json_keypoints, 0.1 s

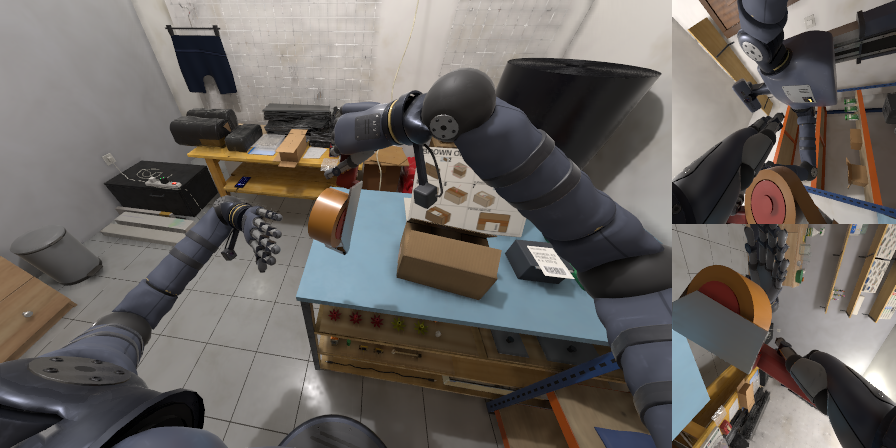R 551 120 1202, 81 24 -54, -29 96 -2, 0, tips 66 96 79, 22 49 83, 5 45 77, -12 42 71, -29 46 69. L 392 184 1065, 14 -97 -18, 78 22 -59, 29, tips 55 -104 74, 27 -143 97, 4 -154 102, -17 -145 97, -39 -121 88. Base. Head 17 43. Camera 130 25 1398, 70 22 -68, 30 -96 0
{"right": {"points": [454.3, 91.3, 1266.8, 554.2, 110.2, 1202.3, 548.3, 129.3, 1202.0], "thumb": [65.5, 95.6, 78.7], "index": [21.9, 48.9, 83.5], "middle": [5.1, 45.2, 77.2], "ring": [-11.5, 42.1, 71.1], "little": [-29.1, 46.3, 68.8]}, "left": {"points": [374.8, 301.3, 1086.6, 411.1, 189.9, 1050.7, 372.7, 179.0, 1079.8], "thumb": [55.1, -104.1, 74.1], "index": [26.5, -143.3, 97.0], "middle": [4.1, -153.6, 102.1], "ring": [-17.4, -144.5, 97.4], "little": [-39.3, -120.5, 88.3]}, "base": [0.0, 0.0, 0.000], "head": [0.300, 0.749]}

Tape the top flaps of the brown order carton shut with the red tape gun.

{"right": {"points": [443.7, 95.1, 1263.0, 550.8, 103.4, 1208.6, 547.2, 123.0, 1208.1], "thumb": [64.4, 95.4, 79.3], "index": [21.9, 47.7, 79.1], "middle": [5.1, 45.7, 72.5], "ring": [-11.5, 42.4, 67.2], "little": [-29.1, 46.2, 67.5]}, "left": {"points": [369.7, 294.3, 1077.9, 407.1, 187.2, 1031.5, 372.7, 172.6, 1064.3], "thumb": [55.1, -104.1, 74.0], "index": [26.4, -142.9, 97.3], "middle": [4.2, -153.6, 102.2], "ring": [-17.6, -144.1, 97.5], "little": [-39.9, -122.8, 85.1]}, "base": [-0.1, 0.0, 0.000], "head": [0.298, 0.749]}
